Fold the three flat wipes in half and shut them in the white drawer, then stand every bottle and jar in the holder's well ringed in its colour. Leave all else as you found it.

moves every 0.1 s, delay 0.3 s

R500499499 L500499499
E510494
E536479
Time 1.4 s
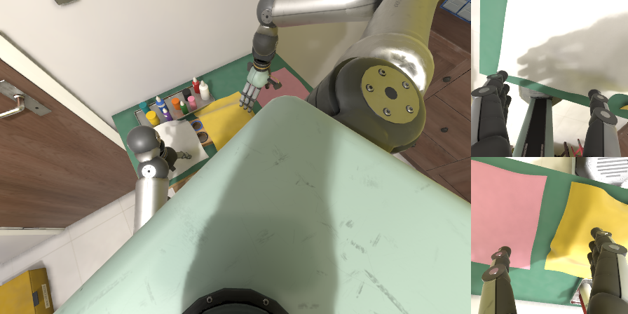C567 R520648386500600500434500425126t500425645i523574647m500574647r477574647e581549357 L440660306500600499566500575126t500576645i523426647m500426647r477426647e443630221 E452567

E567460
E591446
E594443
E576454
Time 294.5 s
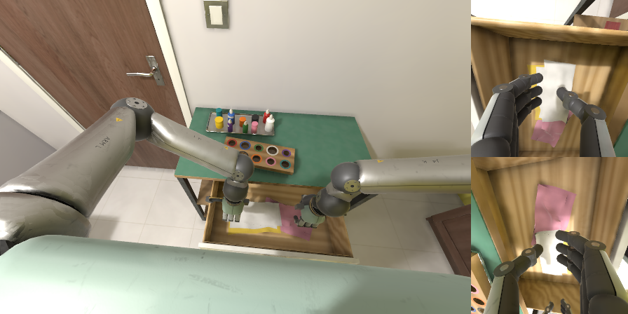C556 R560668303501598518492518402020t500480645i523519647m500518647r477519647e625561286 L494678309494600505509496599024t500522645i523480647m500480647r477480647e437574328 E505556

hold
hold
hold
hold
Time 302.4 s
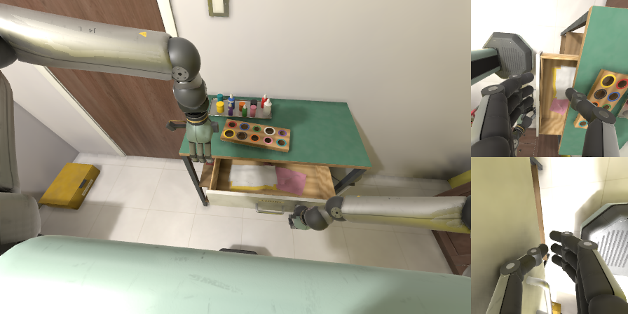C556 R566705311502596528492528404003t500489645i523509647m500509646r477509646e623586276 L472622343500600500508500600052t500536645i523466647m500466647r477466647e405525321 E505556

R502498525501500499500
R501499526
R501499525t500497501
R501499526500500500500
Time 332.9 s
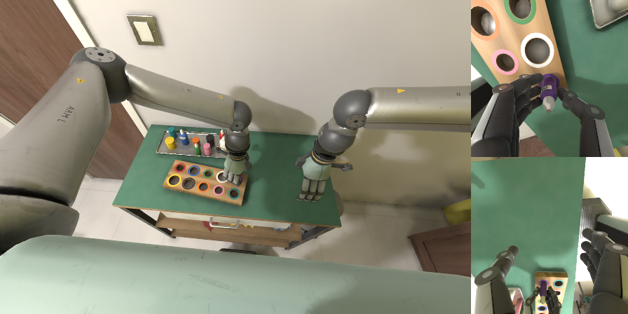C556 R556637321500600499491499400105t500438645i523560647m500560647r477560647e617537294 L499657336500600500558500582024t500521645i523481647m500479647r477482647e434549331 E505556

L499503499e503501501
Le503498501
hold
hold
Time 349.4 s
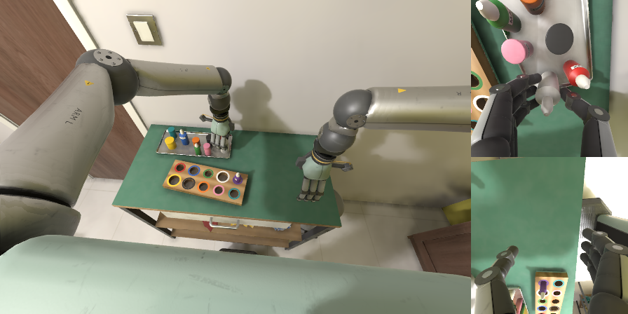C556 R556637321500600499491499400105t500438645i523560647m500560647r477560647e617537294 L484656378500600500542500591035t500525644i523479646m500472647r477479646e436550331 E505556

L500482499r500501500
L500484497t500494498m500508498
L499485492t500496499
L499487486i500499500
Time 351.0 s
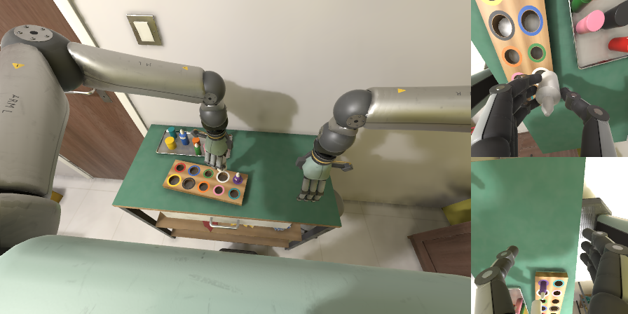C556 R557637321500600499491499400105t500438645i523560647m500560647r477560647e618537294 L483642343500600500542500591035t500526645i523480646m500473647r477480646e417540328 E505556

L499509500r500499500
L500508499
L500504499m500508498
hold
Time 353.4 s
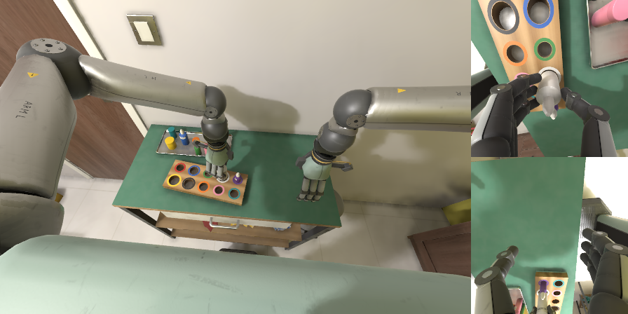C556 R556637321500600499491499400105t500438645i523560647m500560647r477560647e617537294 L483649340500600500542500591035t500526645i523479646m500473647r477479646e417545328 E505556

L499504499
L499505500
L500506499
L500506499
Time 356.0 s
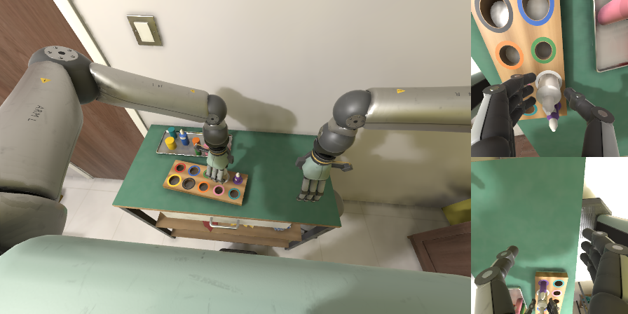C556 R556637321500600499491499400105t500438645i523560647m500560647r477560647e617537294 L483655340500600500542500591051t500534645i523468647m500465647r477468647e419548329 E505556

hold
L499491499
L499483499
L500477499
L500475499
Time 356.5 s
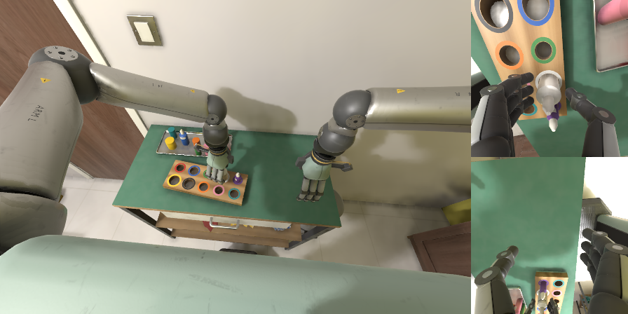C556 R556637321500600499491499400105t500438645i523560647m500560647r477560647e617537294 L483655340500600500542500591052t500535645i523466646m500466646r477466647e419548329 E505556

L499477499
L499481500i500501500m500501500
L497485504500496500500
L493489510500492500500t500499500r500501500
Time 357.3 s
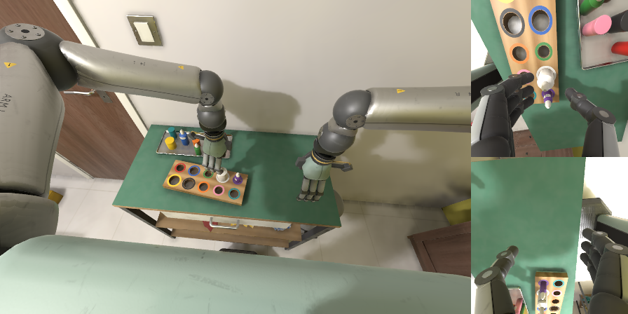C556 R556637321500600499491499400105t500438645i523560647m500560647r477560647e617537294 L481640344500600500535500594051t500535645i523467646m500466646r477467647e415539327 E505556

L485499525500482500500t500497500i500501500m500501500r500502500
L486502523500483500500t500494500i500503500m500503500r500503500
L486506524500483500500t500499500i500501500m500501500r500501500
L485508524501483500500i500501500m500501500e502505501
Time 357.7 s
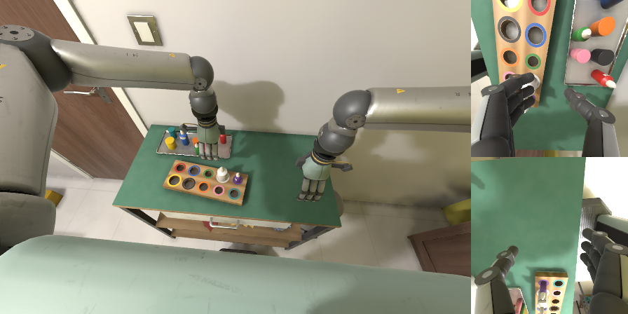C556 R556637321500600499491499400105t500438645i523560647m500560647r477560647e618537294 L474638357500600500505500600048t500533645i523467646m500467646r477468647e412540326 E505556

L486509522501484500500
L488509520500485500500i500501500m500501500
L490508516500488500500
L492505513501491500500
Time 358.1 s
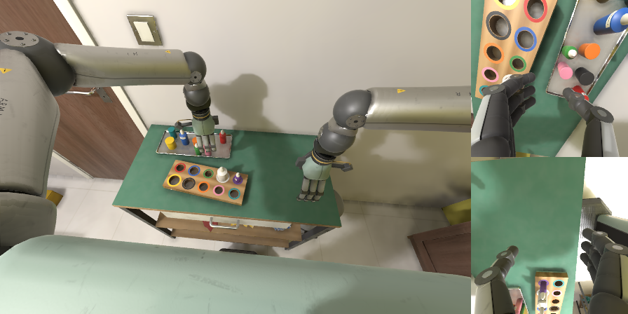C556 R557637321500600499491499400105t500438645i523560647m500560647r477560647e618537294 L469640366500600500482500598045t500532645i523469646m500469646r477470647e411541326 E505556

L495502506
L498500501
L500499499500500500500
L500499499
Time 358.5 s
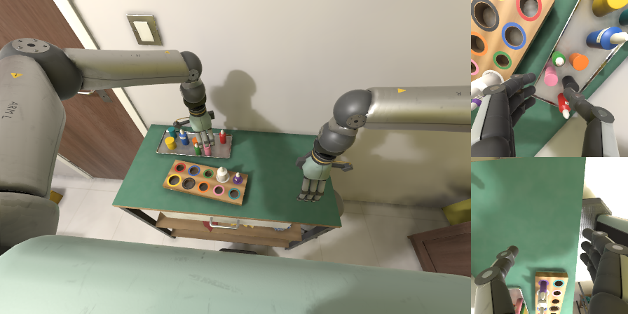C556 R557637321500600499491499400105t500438645i523560647m500560647r477560647e618537294 L465644373500600500466500594045t500532645i523469646m500469646r477469647e412544327 E505556

hold
hold
L500504499
L500510499
L500513499
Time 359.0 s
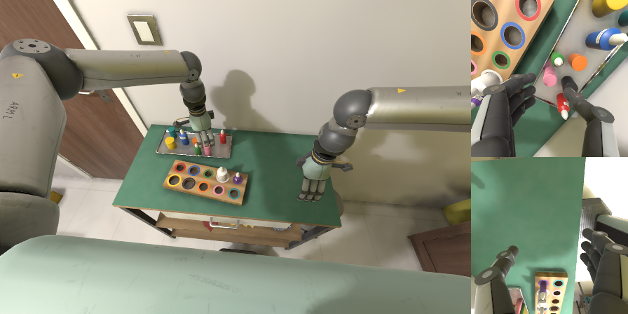C556 R556637321500600499491499400105t500438645i523560647m500560647r477560647e618537294 L465644373500600500466500594045t500532645i523469646m500469646r477469647e412544327 E505556

L500514499
L500514499
L499514498
L499513499
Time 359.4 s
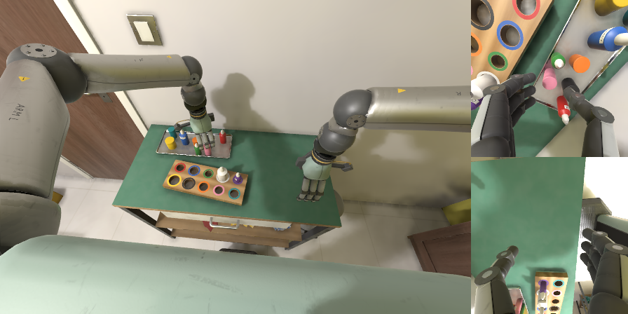C556 R556637321500600499491499400105t500438645i523560647m500560647r477560647e618537294 L465648373500600500466500594045t500532645i523469646m500469646r477469647e413547327 E505556

L499513499
L499511499
L500508499
hold
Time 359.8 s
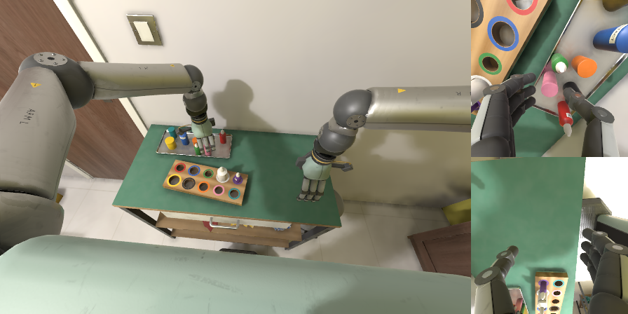C556 R556637321500600499491499400105t500438645i523560647m500560647r477560647e618537294 L465654373500600500466500594045t500532645i523469646m500469646r477469647e414550327 E505556

L500501498
hold
hold
Lt500499500i500502500m500501500r500502500
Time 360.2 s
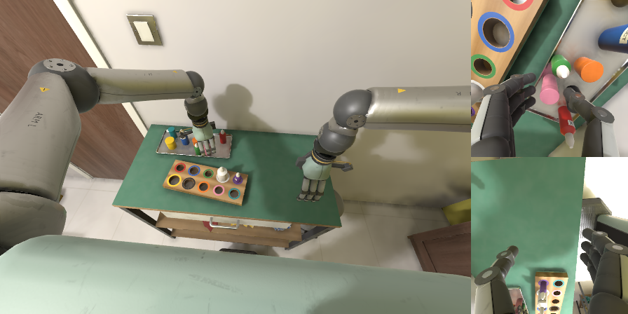C556 R556637321500600499491499400105t500438645i523560647m500560647r477560647e618537294 L465658373500600500466500594045t500532645i523469646m500469646r477469647e415553327 E505556

Lt500495500i500505500m500505500r500505500
Lt500492500i500508500m500508500r500509500
Lt500489500i500510500m500511500r500510500
Lt500497500i500501500m500501500r500501500
Li500501500m500501500r500501500
Lt500501500i500502500r500503500
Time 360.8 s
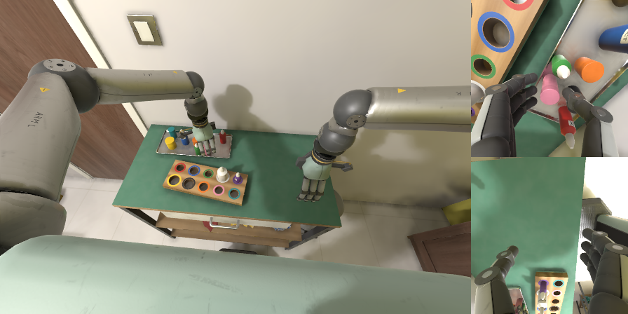C556 R556637321500600499491499400105t500438645i523560647m500560647r477560647e618537294 L465658373500600500466500594038t500529645i523474646m500473646r477474647e415553327 E505556

Lt500498500i500501500m500502500r500502500
Lt500494498i500503499m500503499r500503499
Lt500497500i500502500m500503500r500502500
Lt500499500i500501500m500501500r500501500
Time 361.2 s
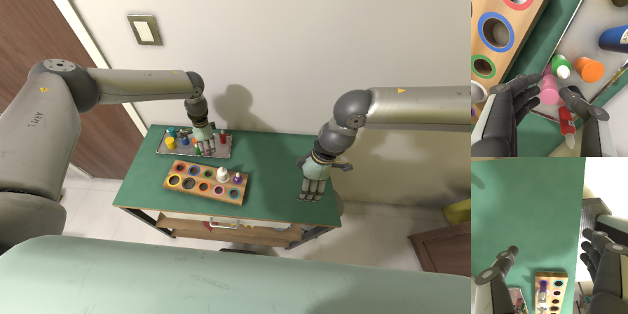C556 R556637321500600499491499400105t500438645i523560647m500560647r477560647e618537294 L465658373500600500466500594031t500525645i523478647m500477647r477479647e415553328 E505556

Lt500497500i500501500m500503500r500502500
Lt500494498i500502499m500504499r500503499
Lt500493498i500503499m500505499
Lt500493498i500504499m500506498r500503499
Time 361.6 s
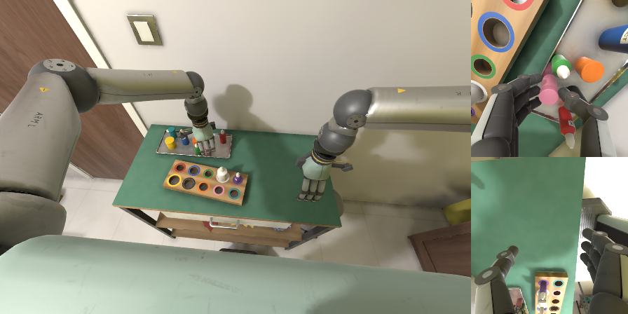C556 R556637321500600499491499400105t500438645i523560647m500560647r477560647e618537294 L465658373500600500466500594028t500523645i523480646m500477647r477481646e415553328 E505556

Lm500507498
Lr500502500
Lm500508498r500502500
Lt500494498i500501500
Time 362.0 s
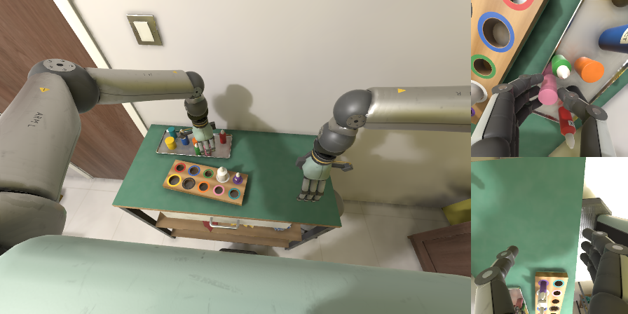C556 R556637321500600499491499400105t500438645i523560647m500560647r477560647e618537294 L465658373500600500466500594026t500521644i523484645m500477647r477484645e415553328 E505556

hold
Lm500509498
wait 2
L499494499
L499488499
L500484499
L500483499
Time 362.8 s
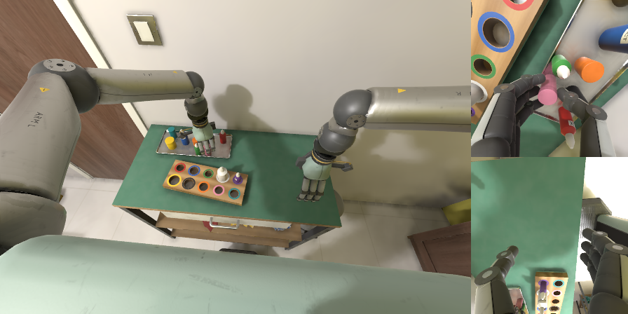C556 R556637321500600499491499400105t500438645i523560647m500560647r477560647e618537294 L465658373500600500466500594026t500521644i523485645m500477647r477486645e415553327 E505556

L500483499
L500485498
L499487493
L499488485
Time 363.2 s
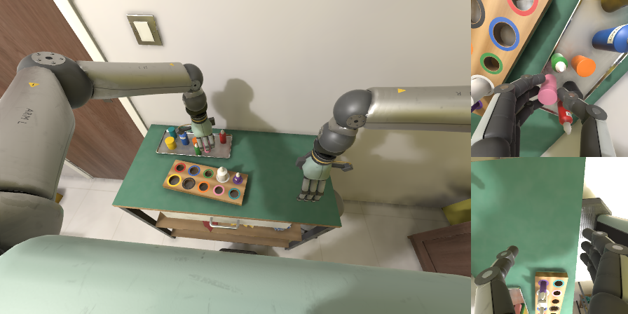C556 R556637321500600499491499400105t500438645i523560647m500560647r477560647e618537294 L465651373500600500466500594026t500521644i523485645m500477647r477486645e413549327 E505556

L499490476e490491496
L500491468e485492494
L500492465
L500494464
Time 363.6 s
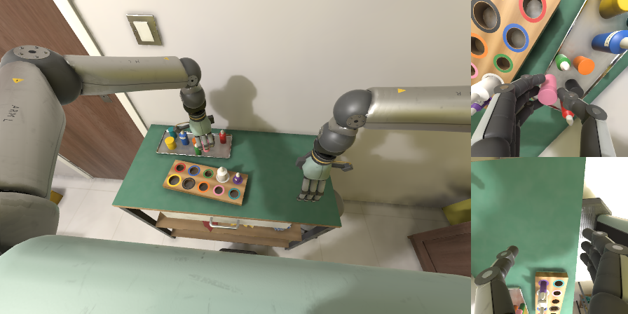C556 R556637320500600499491499400105t500438645i523560647m500560647r477560647e618537294 L465646367500600500466500594026t500521644i523485645m500477647r477486645e409546325 E505556

L501495467
L502499468e496495498
L504499468499500500500e499489499
L505499468t500495499m500509497e499493499
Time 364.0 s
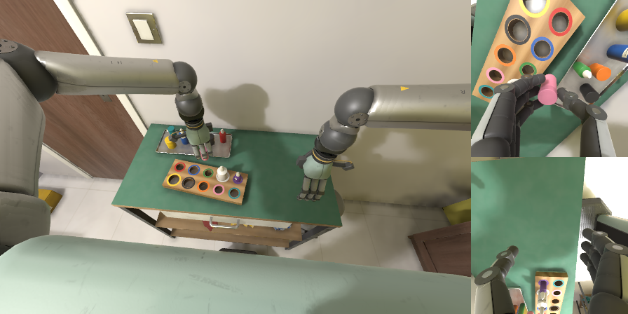C556 R557636321500600499491499400105t500438645i523560647m500560647r477560647e618537294 L465642353500600501466499594026t500521644i523485645m500477647r477486645e402543323 E505556

L506499467e498500499
L506498471e499501500
L507499473e504501502
L510499476
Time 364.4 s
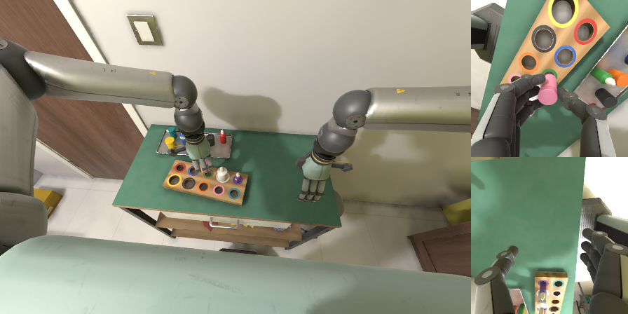C556 R556637321500600499491499400105t500438645i523560647m500560647r477560647e618537294 L467643340500600500466500594026t500521644i523485645m500478647r477486645e401541322 E505556

L517501479m500508498
L522503482499500500500
L523504485
L519506489t500495499
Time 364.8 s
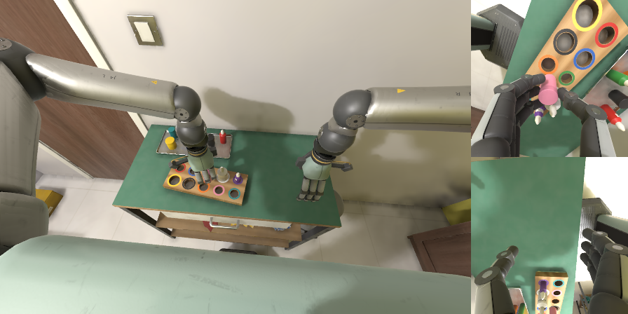C556 R557637321500600499491499400105t500438645i523560647m500560647r477560647e618537294 L471643331500600500466500594026t500521645i523485645m500478647r477486645e403542323 E505556

L511508494
L503508498
L499508499
L499506499t500496499m500507498r500499500
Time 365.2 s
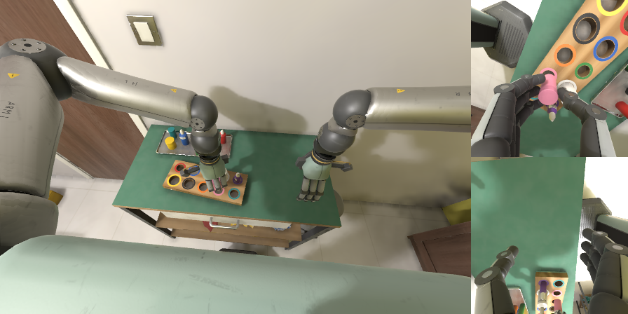C556 R556637321500600499491499400105t500438645i523560647m500560647r477560647e617537294 L480646325500600500466500594026t500521645i523485645m500478647r477486645e412545327 E505556

L499503499i500499500
hold
hold
hold
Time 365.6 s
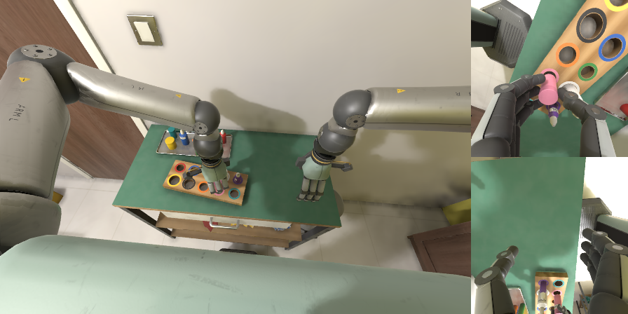C556 R557637321500600499491499400105t500438645i523560647m500560647r477560647e618537294 L480649325500600500466500594026t500521645i523485645m500478647r477486645e413547327 E505556

hold
L499501500
L499502500
L499502499
L499502498
L499502499
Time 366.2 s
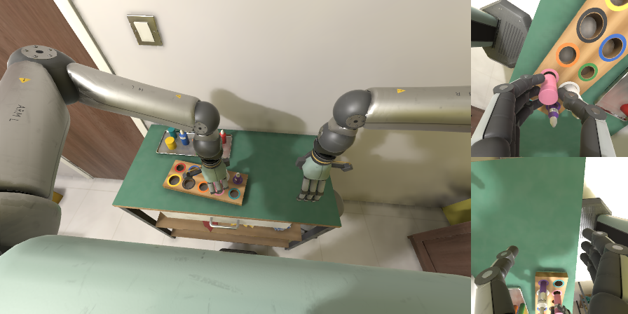C556 R556637321500600499491499400105t500438645i523560647m500560647r477560647e617537294 L480650325500600500466500594026t500522645i523484645m500478647r477485645e413547327 E505556

L499502499
hold
hold
hold
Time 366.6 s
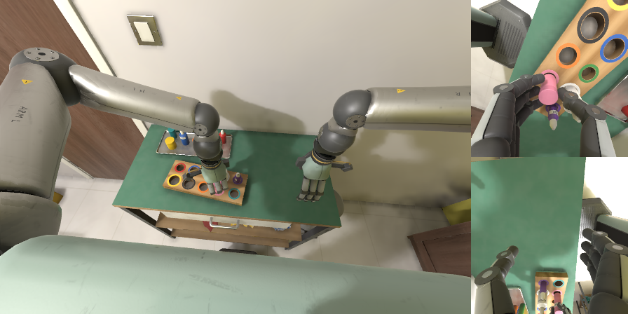C556 R556637321500600499491499400105t500438645i523560647m500560647r477560647e617537294 L480651325500600500466500594026t500522645i523484645m500478647r477485645e413548327 E505556

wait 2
L499501499
L499503499
L500505499
L500505499
L500506499
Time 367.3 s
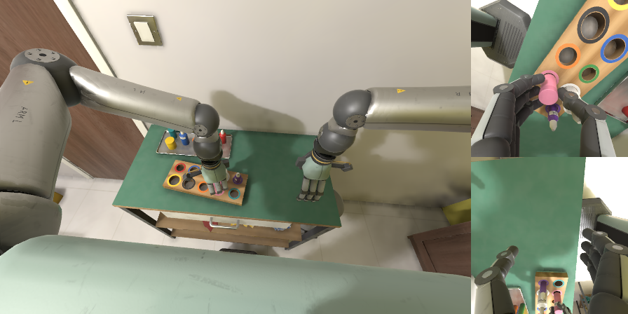C556 R556637321500600499491499400105t500438645i523560647m500560647r477560647e617537294 L479651325500600500466500594026t500522645i523484645m500478647r477485645e412548327 E505556

L500507499
L499506499
L499505499
L500504499
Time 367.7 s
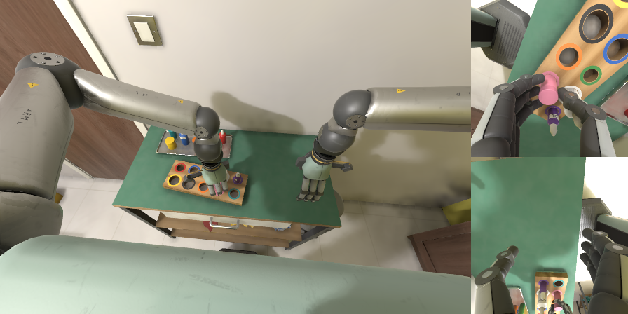C556 R556637321500600499491499400105t500438645i523560647m500560647r477560647e617537294 L480655325500600500466500594026t500522645i523484645m500478647r477485645e413551327 E505556

L500503499
hold
hold
hold
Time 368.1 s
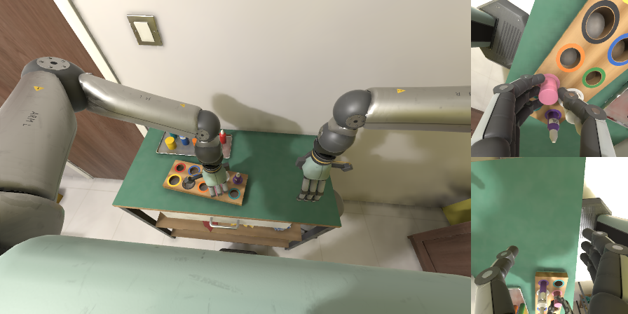C556 R556637321500600499491499400105t500438645i523560647m500560647r477560647e617537294 L480657325500600500466500594026t500522645i523484645m500478647r477485645e413552327 E505556

L499500499t500498499m500504499
Lt500501500m500501500
Li500499500m500499500r500499500
hold
Lt500501500i500498500m500499500r500498500
Li500498500m500499500r500498500
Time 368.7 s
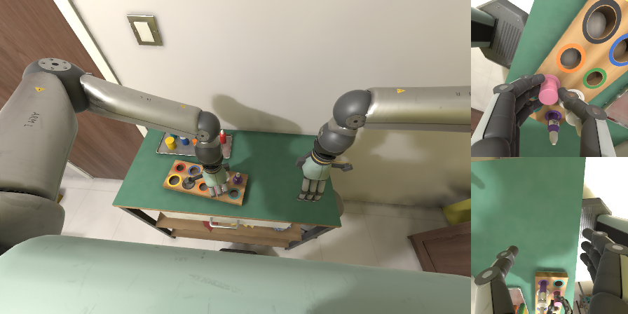C556 R556637321500600499491499400105t500438645i523560647m500560647r477560647e617537294 L479657325500600500466500594027t500522645i523484645m500477647r477485645e413552327 E505556

Lt500505500i500494500m500495500r500494500
Lt500506500i500492501m500494500r500490501
Li500492501m500496500r500491501
Lm500499500
Lm500501500
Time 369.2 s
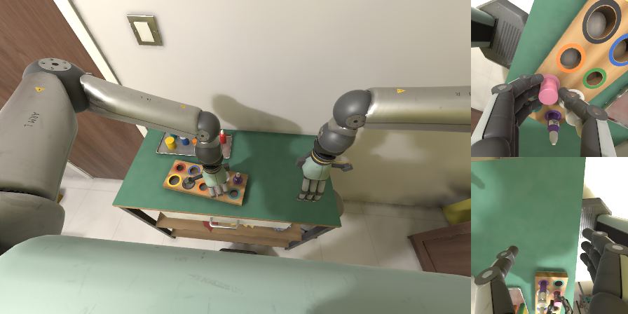C556 R556637321500600499491499400105t500438645i523560647m500560647r477560647e617537294 L479657325500600500466500594034t500525645i523480645m500474647r477481646e413552327 E505556

Lr500498500
Li500499500
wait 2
L500491499e501491501
L500483499
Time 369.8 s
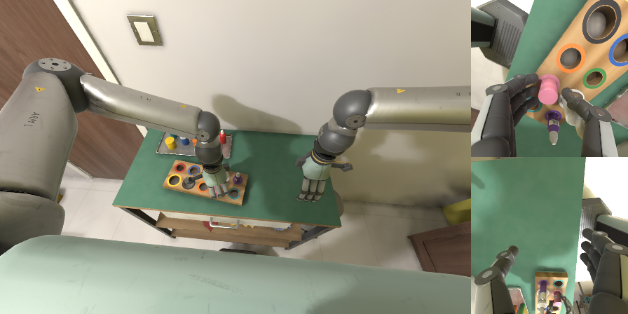C556 R556637321500600499491499400105t500438645i523560647m500560647r477560647e617537294 L479657325500600500466500594040t500529645i523473646m500472647r477473646e413552327 E505556

L500478499
L499476499
L499477499
L499481500t500501499i500499500r500499500
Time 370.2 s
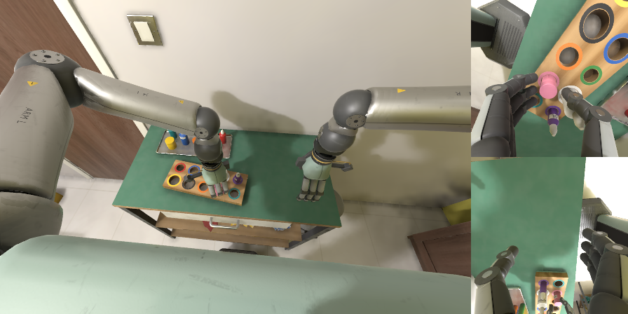C556 R556637321500600499491499400105t500438645i523560647m500560647r477560647e617537294 L480651325500600500466500594039t500529645i523473646m500472647r477472646e413548327 E505556

L497486505500501500500t500501499
L493489512501503500500t500502500i500498500m500499499
L488491521501504500500r500499500
L484492529500506500500i500498500m500498499r500498500
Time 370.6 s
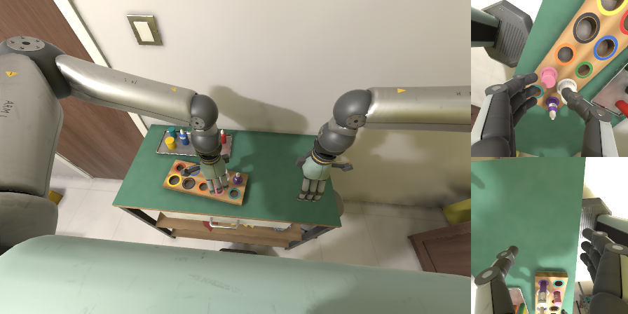C556 R556637321500600499491499400105t500438645i523560647m500560647r477560647e617537294 L479643326500600500467500594040t500530645i523472646m500472647r477472646e411542326 E505556

L482493535500508500500t500501500m500498500
L483494538500508500500t500502500i500498500r500498500e495492497
L485496538500508500500
L488497538501508500500t500502500m500498500r500498500
